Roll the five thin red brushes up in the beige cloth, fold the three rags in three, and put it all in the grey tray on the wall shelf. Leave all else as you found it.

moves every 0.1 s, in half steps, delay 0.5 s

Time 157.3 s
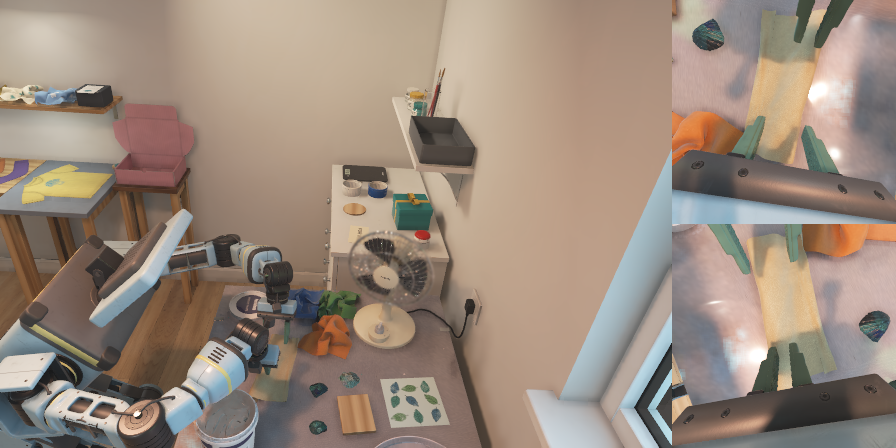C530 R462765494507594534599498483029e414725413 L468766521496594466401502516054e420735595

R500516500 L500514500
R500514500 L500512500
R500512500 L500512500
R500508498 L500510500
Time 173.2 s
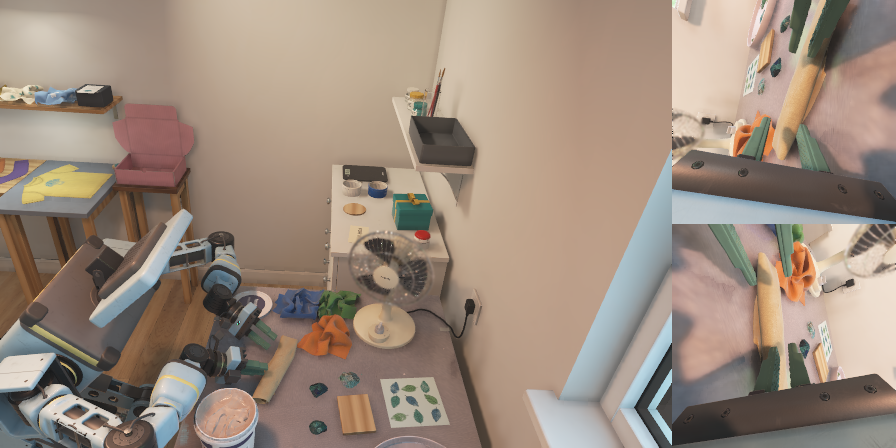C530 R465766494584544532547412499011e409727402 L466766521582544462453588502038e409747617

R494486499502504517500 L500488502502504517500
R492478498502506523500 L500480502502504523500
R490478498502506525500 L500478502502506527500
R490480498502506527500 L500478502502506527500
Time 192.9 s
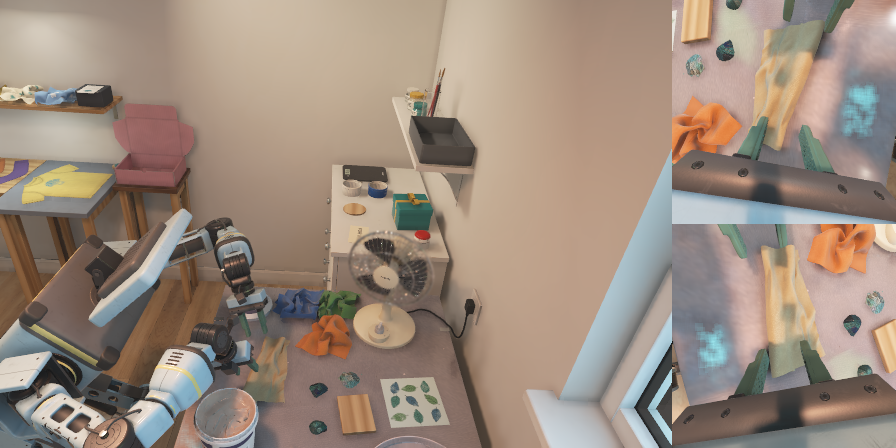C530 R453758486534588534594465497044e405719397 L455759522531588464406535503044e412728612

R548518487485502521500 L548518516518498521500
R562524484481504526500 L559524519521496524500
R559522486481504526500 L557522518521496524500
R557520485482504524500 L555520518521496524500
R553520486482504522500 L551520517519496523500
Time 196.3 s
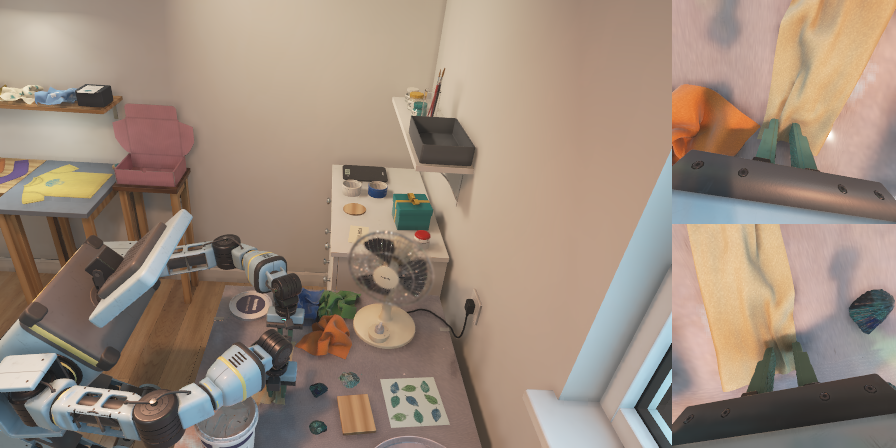C530 R474775481500599514600500497022e417727422 L476776528500599486400500503014e422731589

R500504500500500500497 L500506500500500500497
hold
R500504498500500502497
hold
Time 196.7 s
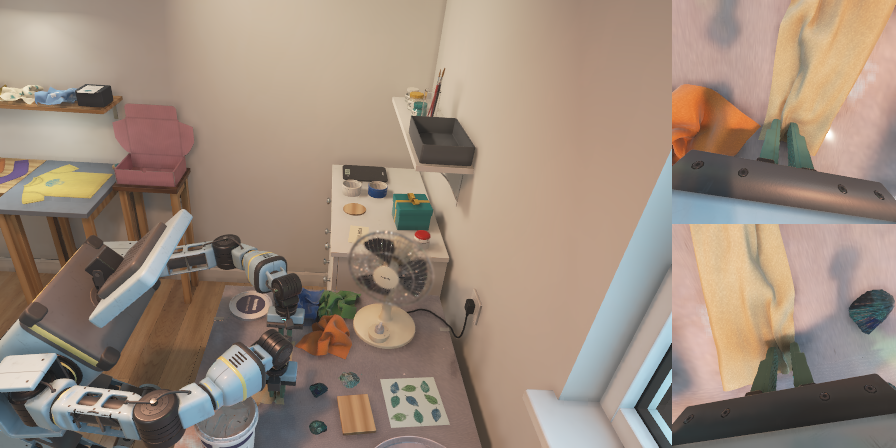C530 R474775481501599514600500497016e417727422 L476776528500599486400500503008e422731589

R502504500500500500497
L500506500500500500496
R500504500500500500497
hold
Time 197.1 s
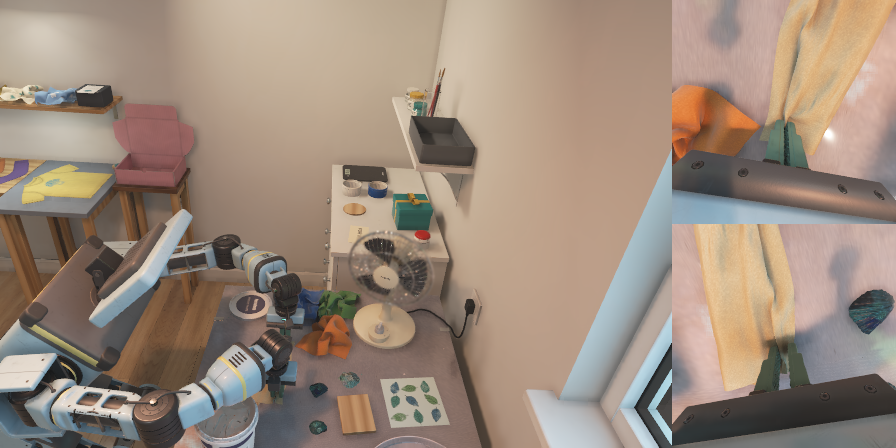C530 R474775481501599514600500497010e417727422 L476776528500599486400500503003e422731589

L501506502500500502508
hold
L500506500500500500508
R500504500500500502508
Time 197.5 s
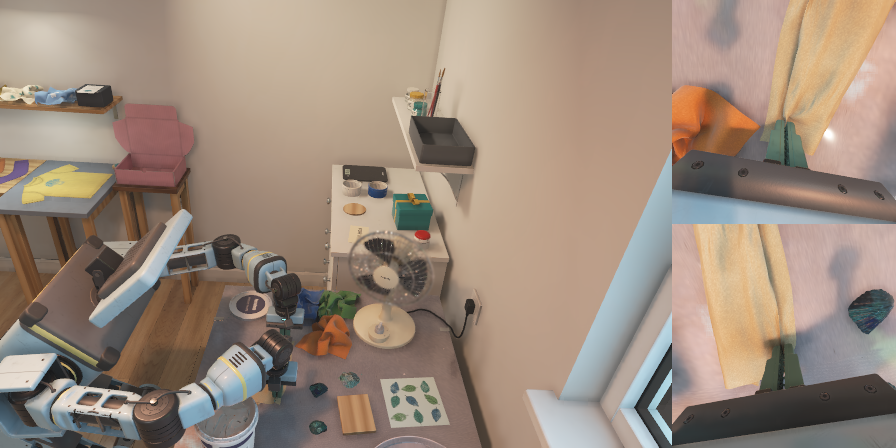C530 R474775481501599514600500497002e417727422 L476776528500599486400501503002e422731589

hold
R500504500500500500500
hold
hold
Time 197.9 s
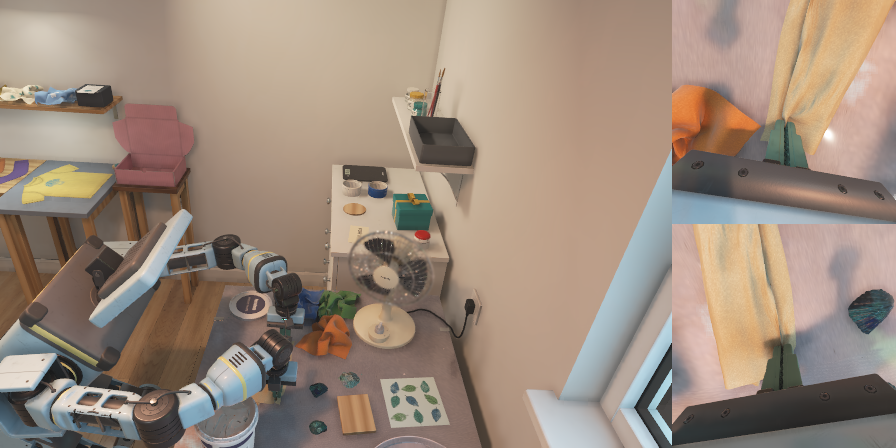C530 R474775481501599514600500497002e417727422 L476776528500599486400500504003e422731589

R498496500500500500505 L500500500500500500505
R498488500500500498500 L500494502500500498500
R496480501499500496500 L498490501501498496500
R494476501499500494500e492476490 L494484499499500494500
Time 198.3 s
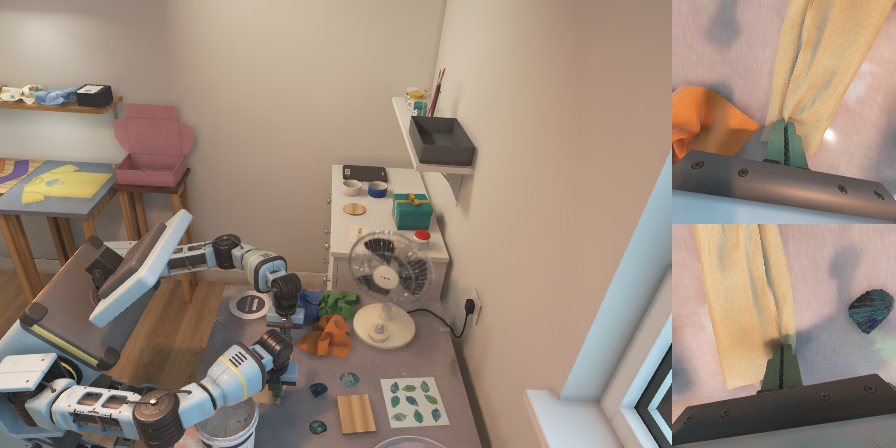C530 R474775481501599514600500497002e417727422 L476776528500599486400501504003e422731589

R489470501500500490500e488474481 L494482499499500489500
R488466499500500484500 L494480501500500484500
R485464501500500482500 L491478502500500482500
R484462500500500482500 L490478500498500481500
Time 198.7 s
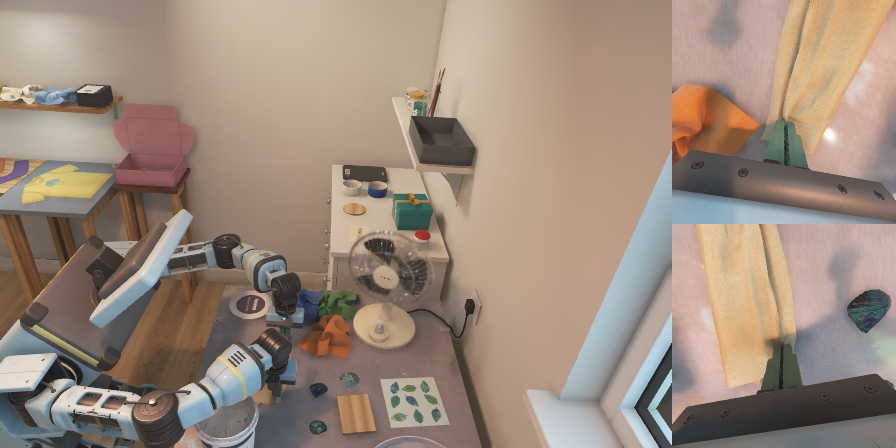C530 R474773481502599514600498497002e417726421 L475775528501599486400502503003e421730590

R481464502498500481500 L488478499498500481500
R481466502498500481500 L487480501498500481500
R479472501498500481500 L485482501498500481500
R477476501500500482500 L484484500499500479500
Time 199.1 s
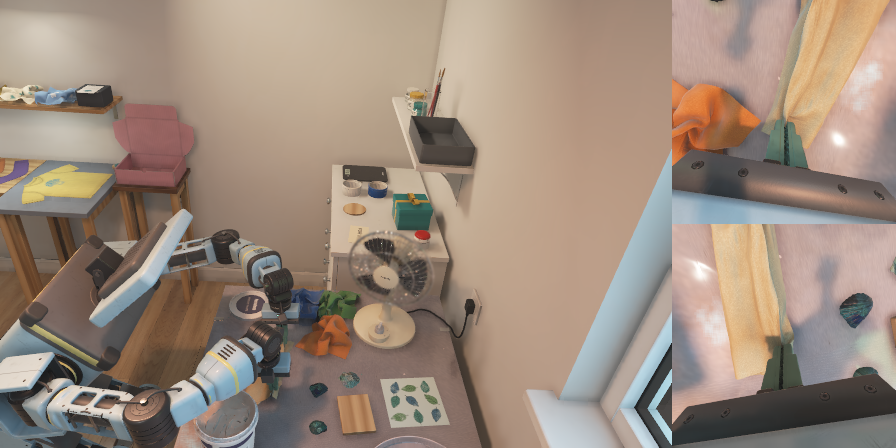C530 R471766481513598514599487497002e414720416 L474771528512598486401513503003e420728594

R475480502499500479500 L482486500499500479500
R473480502499500479500 L483486502499500479500
R473484502499500479500 L483488502499500479500
R473486502499498479500e491506479 L482490500499500479500
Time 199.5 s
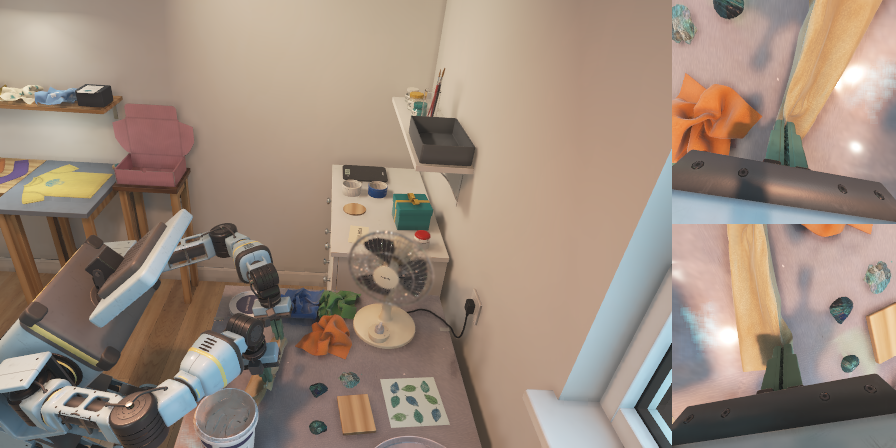C530 R467759482527595513596473497002e411716410 L471766528526595485404527503003e417726600

R475490500499500479500e493510480 L484492500501500480500
R475492500500500482500e492504484 L484494500500500482500
R475492500500500482500e491500485 L485496502498500481500
R475496502498500481500e495504488 L483498502498500481500
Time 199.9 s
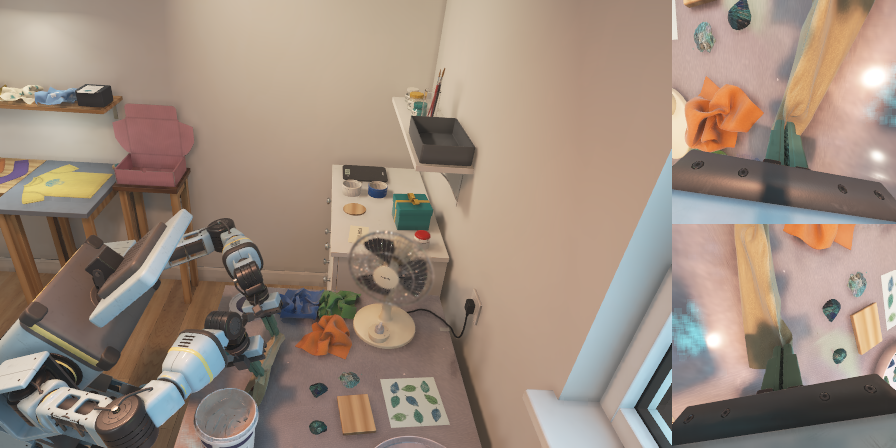C530 R461755482542590512591458497002e407713405 L467763528541590485409542503003e414725606

R475496502498500481500e499512489 L484498500500500482500
R477496501500500484500e499512494 L485498501500500484500
R485498501500500490500 L492498500500500490500
hold
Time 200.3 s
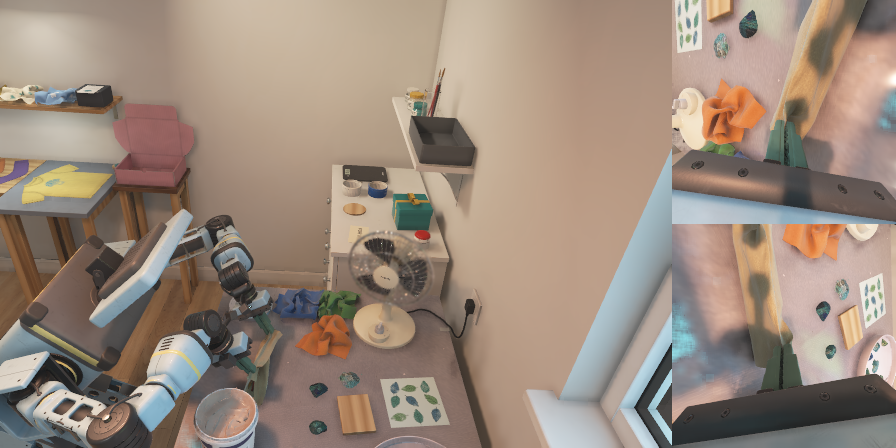C530 R456753482555583512584445497002e405714401 L464762528554583484416555503003e412724610

L500500500
hold
hold
hold
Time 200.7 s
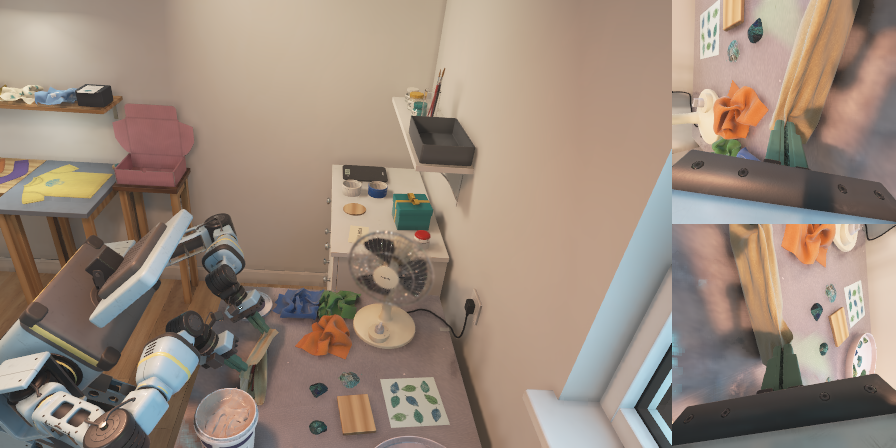C530 R451752482564576512577436497002e405716399 L461761528563576484423564503003e411725612

R514506501501500513500 L510506500499500512500
R526512502500500527500 L518512500500500527500e508496485
R533518502500500533500 L521516499500500533500e512494476
R533520502502500533500 L521516499502500533500
R531524501502500533500 L519520498502500533500
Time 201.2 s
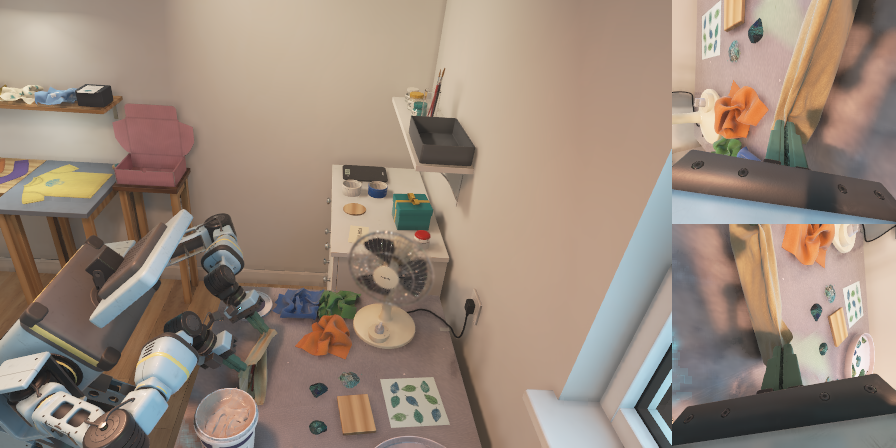C530 R451752482564576512577436497002e405716399 L461761528563576484423564503003e411725612

R529530501502500535500 L516524500502500535500
R526534502500500535500 L516526500501500537500
R524534504500500535500 L515524499502500535500
R518528502501500531500 L511524499501500531500
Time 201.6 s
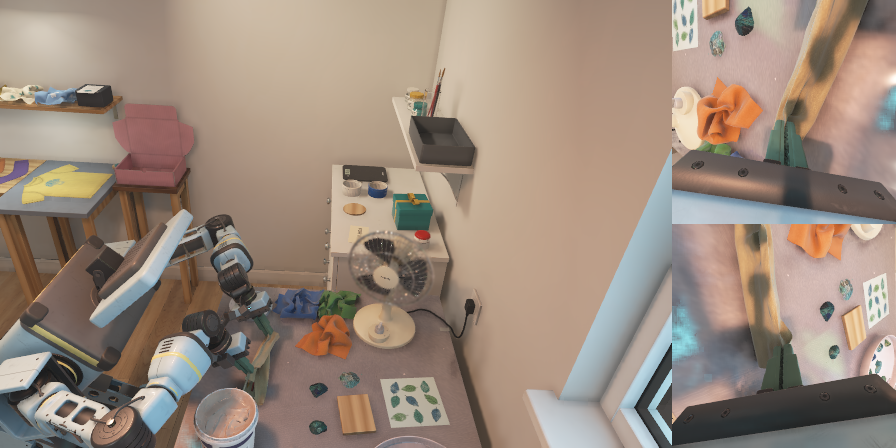C530 R457755483546588513589454497002e408718403 L465764528545588485411546503003e413724608

R514524501502500525500 L508522500500500525500
R510518500501500523500 L506520499501500523500
R508514500501500521500 L504518501501500521500
R506510501501500513500 L504516501501500513500
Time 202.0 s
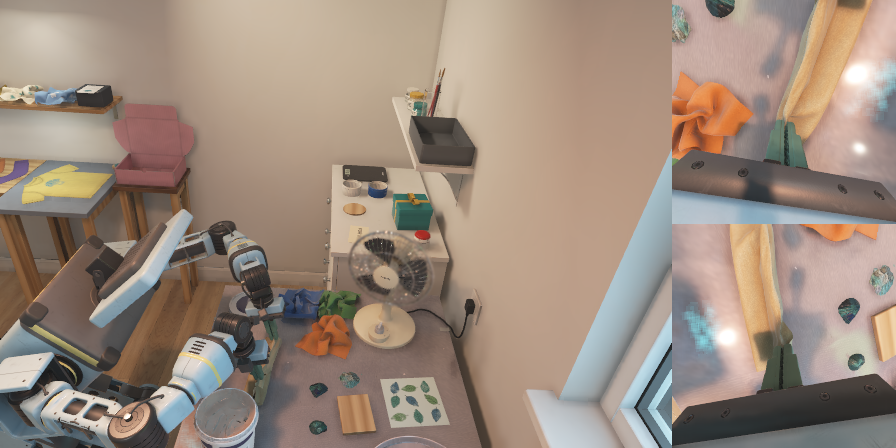C530 R463762483521597513598480497002e413722411 L468770528520597486402520503003e417727600

R504508501 L502512499501500504500
L500510500
L500508500
hold
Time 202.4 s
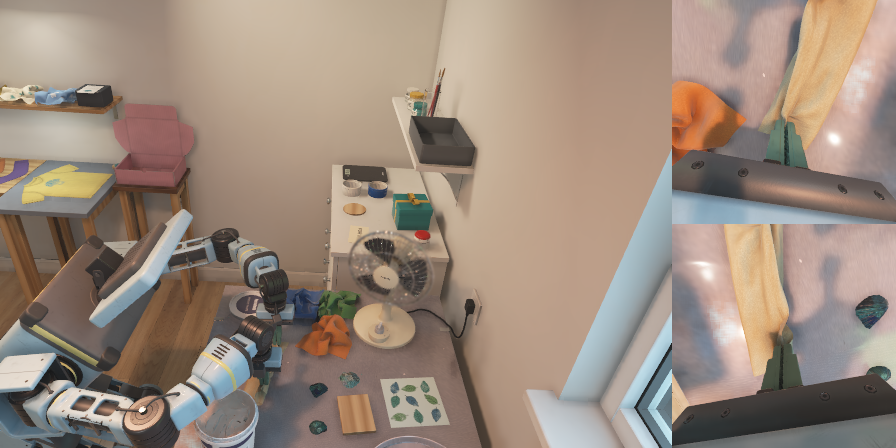C530 R466766484503599514600498497002e416725417 L470774528502599486400502503002e420730594

R500500500500502502500
hold
hold
L500504502500500500535
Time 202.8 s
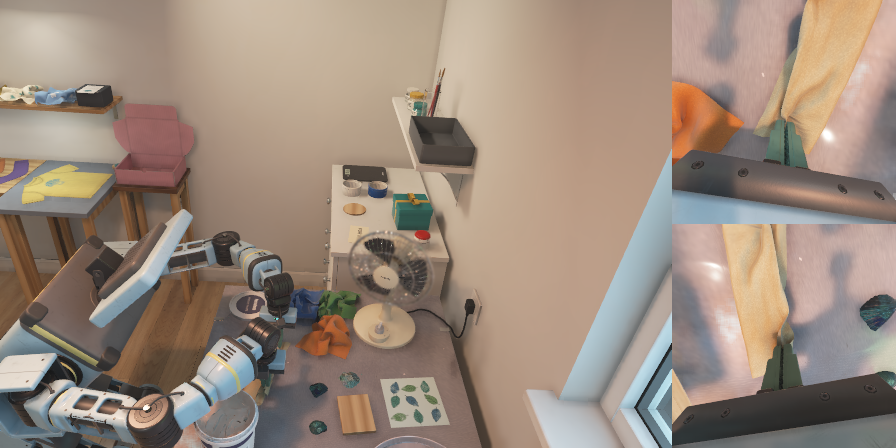C530 R466767484501599514600499497002e416726418 L470776528500599486400500503002e420731593

hold
hold
hold
hold
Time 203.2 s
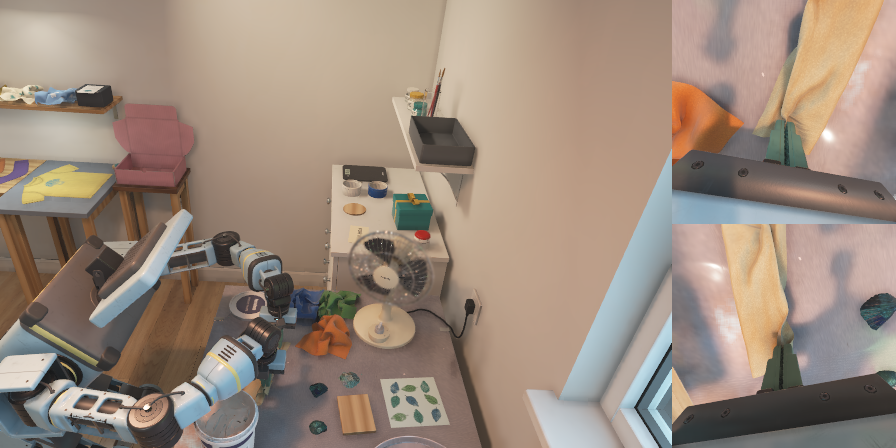C530 R466767484500599514600500496002e416726418 L470776528500599486400500503002e420731593

hold
hold
hold
hold
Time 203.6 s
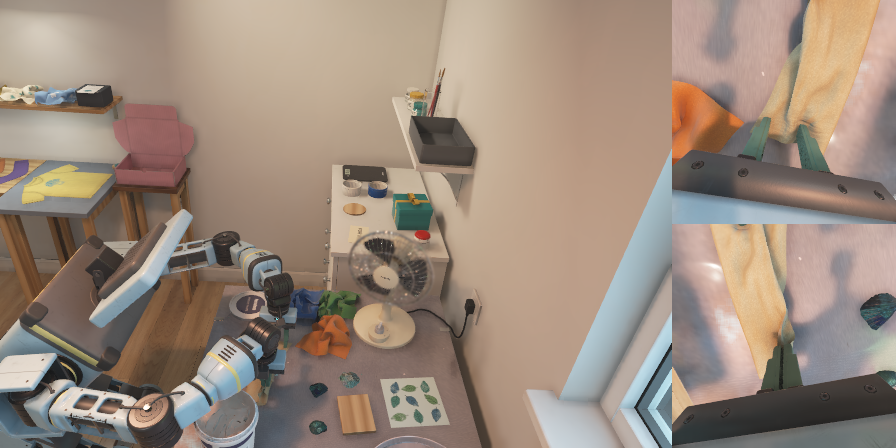C530 R466767484500599514600500496002e416726418 L470776528500599486400500503037e420731593

hold
hold
hold
L502496500
L501488502
L500482502
L500482502
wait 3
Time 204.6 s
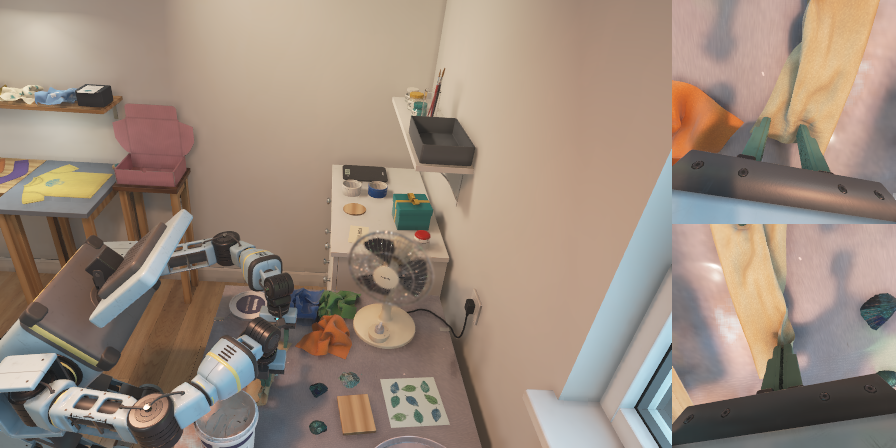C530 R466767484500599514600500496002e416726418 L470775528500599486400500503037e420730593

L513496499500500500488
L523496499
L525500500
L521506499
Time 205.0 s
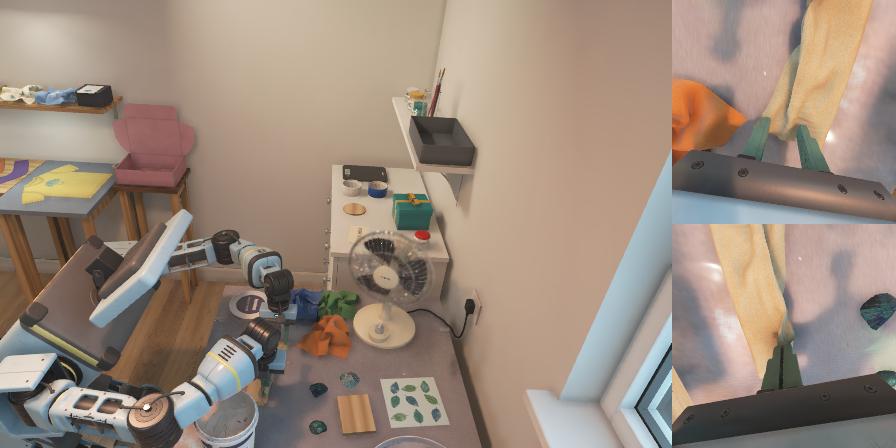C530 R466767484500599514600500496002e416726418 L470773529500599486400500503037e420729593

L515510499
L509514498
L504514499
L500510500
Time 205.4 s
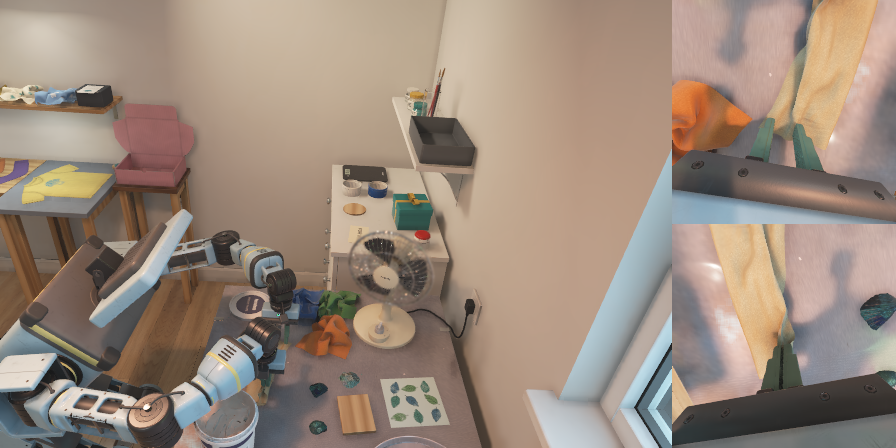C530 R466767484500599514600500496002e416726418 L473772528500599486400500503025e421729591

L500508500
L500506500
L500506500
L500506500
